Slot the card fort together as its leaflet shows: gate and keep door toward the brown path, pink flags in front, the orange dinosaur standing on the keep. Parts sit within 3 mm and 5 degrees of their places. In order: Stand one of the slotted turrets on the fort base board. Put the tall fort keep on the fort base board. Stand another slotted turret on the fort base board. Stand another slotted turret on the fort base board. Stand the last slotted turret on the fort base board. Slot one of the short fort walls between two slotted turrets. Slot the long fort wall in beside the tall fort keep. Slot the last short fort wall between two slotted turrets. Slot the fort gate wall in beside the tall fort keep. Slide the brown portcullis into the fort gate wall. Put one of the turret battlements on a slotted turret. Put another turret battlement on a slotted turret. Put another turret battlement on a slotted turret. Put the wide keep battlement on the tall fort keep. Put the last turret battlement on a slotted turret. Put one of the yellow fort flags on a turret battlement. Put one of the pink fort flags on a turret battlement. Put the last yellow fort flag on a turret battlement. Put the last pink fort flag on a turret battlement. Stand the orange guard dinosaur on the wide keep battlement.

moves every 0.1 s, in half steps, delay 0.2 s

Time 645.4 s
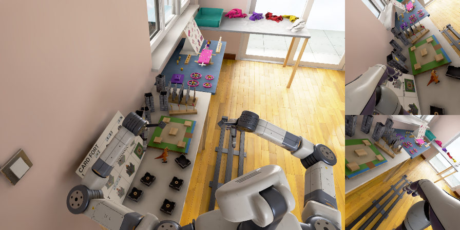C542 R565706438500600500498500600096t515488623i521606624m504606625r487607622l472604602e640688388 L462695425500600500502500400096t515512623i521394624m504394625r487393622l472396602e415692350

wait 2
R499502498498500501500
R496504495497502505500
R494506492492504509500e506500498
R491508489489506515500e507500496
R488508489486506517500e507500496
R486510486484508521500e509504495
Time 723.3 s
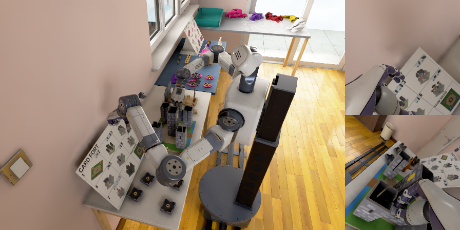C542 R505734525496600497471496404000t516539625i524553626m507554626r490543556l478542551e570679605 L430694448500600500583500444074t515497624i524409626m507409625r490460566l479461559e491679370

R500518500e501508502
R500514500t503510496m499495497e500508500
R500508500e500504500
hold
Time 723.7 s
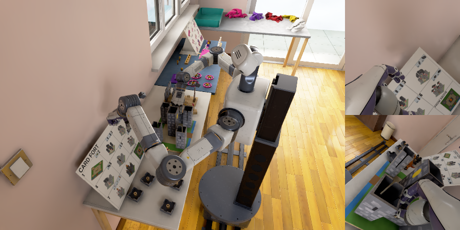C542 R505739525496600497471496404000t516539625i524553626m506554625r490543556l478542551e570681605 L431694447500600500583500444074t515497624i524409626m507409625r490460566l479461559e491679370

hold
hold
hold
Rt501505499i499497499m500498499
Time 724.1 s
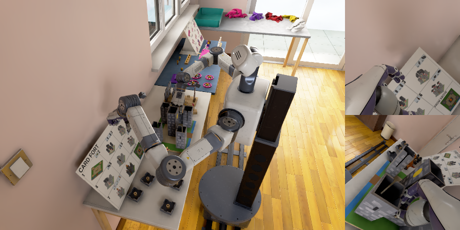C542 R505739525496600497471496404000t516539624i524553626m506554625r490543556l478542551e570681605 L430694447500600500583500444074t515497624i524409626m507409625r490460566l479461559e491679370

Rt499500500i500500501m500499500
Rt500498500i500502500m500502500
Rt500496500i500506500m500504500
Rt500493500i500511500m500508500r500499502l500499501
Ri500509499r501496504l501498505
Rt500497500i500504499r500499505l500499503
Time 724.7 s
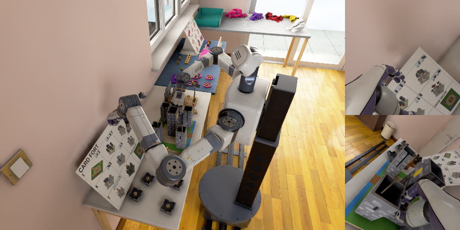C542 R505739525496600497471496404010t515534625i524559627m506559625r490543556l478542551e570681605 L430694448500600500583500444074t515497624i524409626m507409625r490460566l479461559e491679370

Ri499500499m500501500r500499503l501499505
Rr500501504l501499504
hold
Rr500501503l500500502
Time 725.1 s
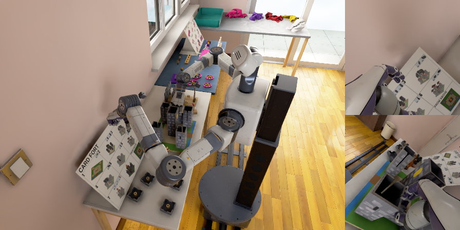C542 R505739525496600497471496404017t515531625i524563626m506563625r490541562l479540557e570681605 L430694448500600500583500444074t515497624i524409626m507409625r490460566l479461559e491679370

Rr500500502l500500501
hold
Rr500499501
Rr500499501
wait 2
R500478500 L504500483
R500456503500502500500t500499500m500501500 L507500465
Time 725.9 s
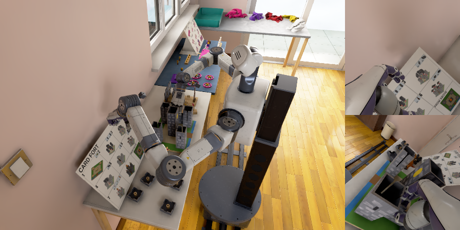C542 R505739525496600497471496404017t515531625i523563626m506563625r490540566l479539559e570681605 L430694448500600500583500444074t515497624i524409626m507409625r490460566l479461559e491679370

R493430516500510500500 L513500439
R490426535499522498500e528464508 L519498423
R479442568499542498500e550464515 L522498408
R472470597499558496500e560476518 L522500405
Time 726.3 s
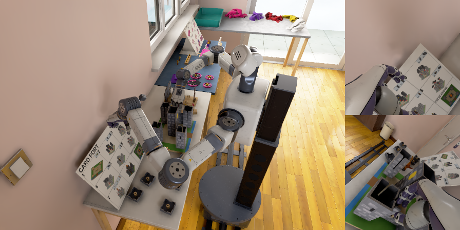C542 R504730527496600497467496406018t515530625i523563626m506563625r490540566l479539559e573676606 L432694440500600500583500444074t515497624i524409626m507409625r490460566l479461559e498680363

R467492615499568496500e561486516 L521502411
R463498620500572497500e556488513 L518500419
R465502616500572497500e547488510 L515498437
R465502616500572497500e536488506 L509498455
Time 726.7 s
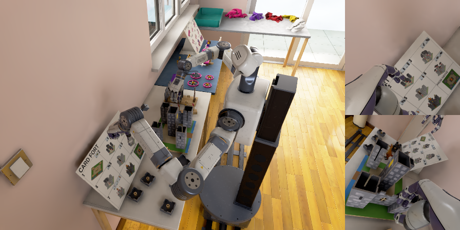C542 R499724545498600497434496425018t515530625i523563626m506563625r490540566l479539559e585672610 L436694422499600500583501444074t515497624i524409626m507409625r490460566l479461559e510681354

R465504616500570497500 L505500478
R464504618503572497500
R464504618503572497500
R464502618503572497500
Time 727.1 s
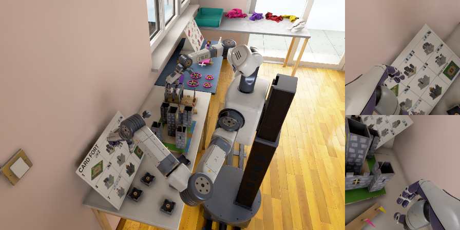C542 R492724568499600498406498465018t515530625i523563626m506563625r490540566l479539559e590671611 L438694414500600500583501444074t515497624i524409626m507409625r490460566l479461559e514682352

R465504614502568499500e485486495
R468508601503562500500e479488494
R477520572503544500500
R487532537502524499500
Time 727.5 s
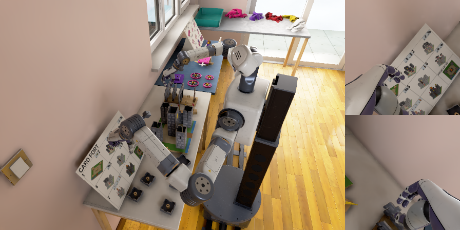C542 R485725591500600499401500512018t515530625i523563626m506563625r490540566l479539559e589669610 L438694414500600500583500444074t515497624i524409626m507409625r490460566l479461559e514682352

R495528512
R497512503503502500500
hold
hold
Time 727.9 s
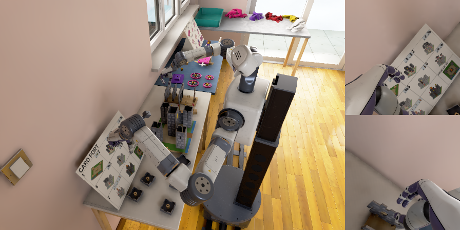C542 R483730598500600499404500527018t515530625i523563626m506563625r490540566l479539559e587670610 L438694414500600500583500444074t515497624i524409626m507409625r490460566l479461559e514682352

hold
R500514500
R503530500
R503544500
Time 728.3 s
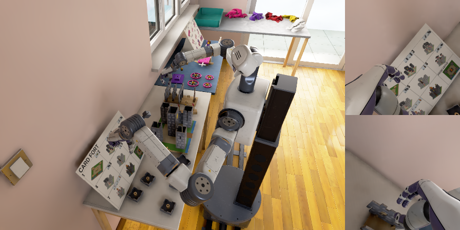C542 R482730598500600500404500527018t515530625i523563626m506563625r490540566l479539559e587670610 L438694414500600500583500444074t515497624i524409626m507409625r490460566l479461559e514682352

R501544502t500506500i500494500m500495500
R500538500
R500530500t500506500i500494500m500495500
R500520500t500505500i500494500m500495500
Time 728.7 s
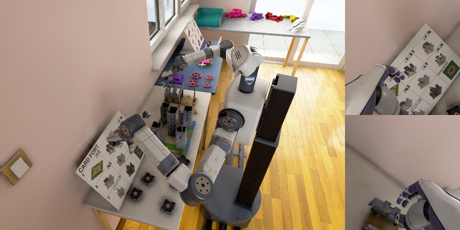C542 R483738598500600500404500527013t515533625i524560626m506561626r490540566l479539559e586674610 L438694414500600500583500444074t515497624i524409626m507409625r490460566l479461559e514682352

R500512500t499505500i500494500m500495500
R500506500t499505500i500495500m500495500
Rt500502499i500497499m500499499
Rt501507497i499495498m500498498r500500499
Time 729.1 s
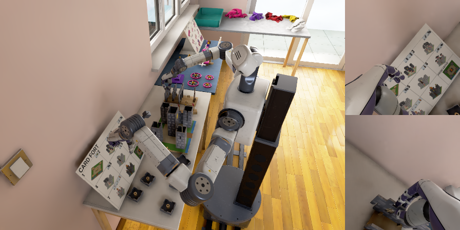C542 R483741598500600500404500527002t515538625i524554626m506555626r490540566l479539559e586675610 L438694414500600500583500444074t515497624i524409626m507409625r490460566l479461559e514682352

R500504500t502512495i498494497m500497497r500500497l500500497
Rt502514495i499496498m500497498l501500497
Rt502512496i499497498m500498499r500500497
Ri499497498r500500497l501501498
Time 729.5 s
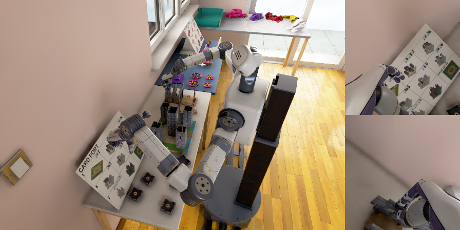C542 R483741598500600500404500527000t515537625i524551626m506553624r490540564l478539557e586675610 L438694414500600500583500444074t515497624i524409626m507409625r490460566l479461559e514682352

Ri499497498l500500498
Ri499497498r500500497l500500498
Ri499497498l500500498
Ri499497498r500501497l500501498
R500490500
R500470500e504484499
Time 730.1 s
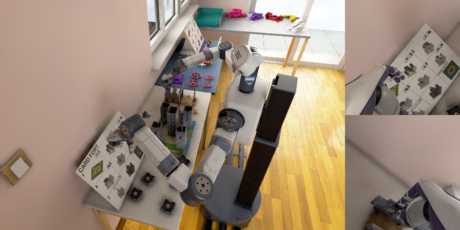C542 R483741598500600500404500527000t515537625i523551626m506553624r490540559l479540553e586675610 L438694414500600500583500444074t515497624i524409626m507409625r490460566l479461559e514682352

R500444500i500496498r499501499l500501499e506474498
R500426500e507466496
R500418500
R500416500i499499499m500496499r500501499l500500499
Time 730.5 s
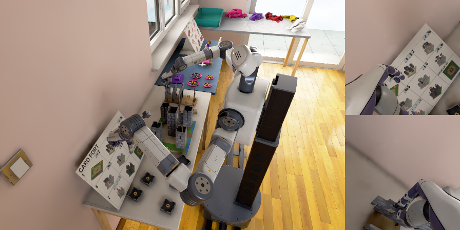C542 R483735598500600500404500527000t514537625i524550626m506554624r490541557l478541552e587671610 L438694414500600500583500444074t515497624i524409626m507409625r490460566l479461559e514682352

R499416498
R499416498
R498418488
R498422476t504512497i500498499m499496498r500501500e492468491
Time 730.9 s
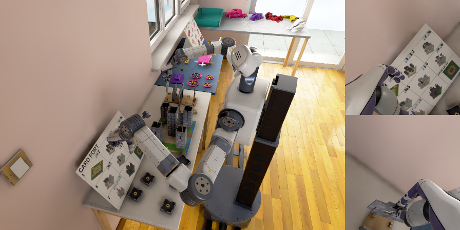C542 R483718598500600500404500527000t514537625i523550626m507554625r490542556l478541551e588666609 L438694414500600500583500444074t515497624i524409626m507409625r490460566l479461559e514682352

R496436449e484464487
R491454418e476462484
R489470394501500502500e465466480
R487480383e456468477
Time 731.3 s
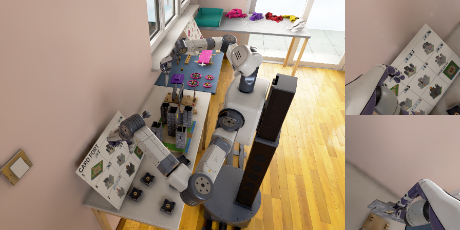C542 R482704592500600500404500527000t514537625i524550626m506554625r490543556l478541551e585659607 L438694414500600500583500444074t515497624i524409626m507409625r490460566l479461559e514682352

R490488383e455470475
R490488380e448468470
R490488380498498501500e443468464
R488488381e441468458
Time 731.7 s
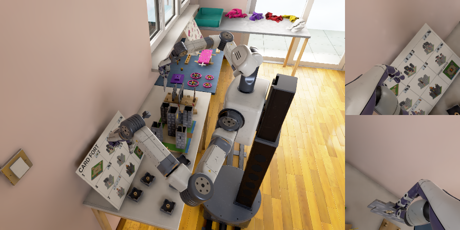C542 R480701569499600501404499527000t514537625i524550626m506554625r490543556l478541551e576653602 L438694414500600500583500444074t515497624i524409626m507409625r490460566l479461559e514682352

R487488380500500503500t505513496i499499499m500495498e439466452
R488488381e436466447
R490488383e437468441
R488488381500498503500e437470435
